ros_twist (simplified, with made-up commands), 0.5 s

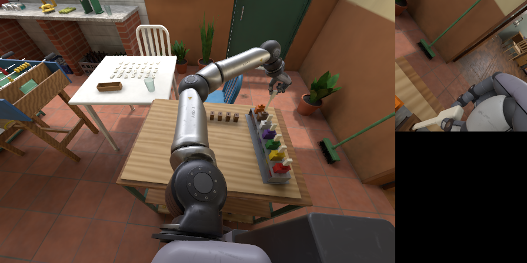R -233 -631 1018, 0 -2 -100, -100 -8 0, 6, tips 14 25 104, 14 50 105, 5 38 53, -8 36 47. Base. Head -85 52. Camera 55 -78 1419, 5 -61 -79, -100 -9 0

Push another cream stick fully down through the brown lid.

twist: {linear: {x: 0.000, y: 0.000, z: -0.034}, angular: {x: 0.02, y: 0.00, z: -0.02}}
gripper: {position: 0.000}
thumb: {thumb_x: 0.000, thumb_y: 0.000, thumb_z: 0.000}
index: {index_x: 0.000, index_y: 0.000, index_z: 0.000}
middle: {middle_x: 0.000, middle_y: 0.000, middle_z: 0.000}
ring: {ring_x: 0.000, ring_y: 0.000, ring_z: 0.000}
cmd_vel: {linear: {x: 0.000, y: 0.000}, angular: {z: 0.000}}
head: {pan: 0.00, tilt: 0.00}
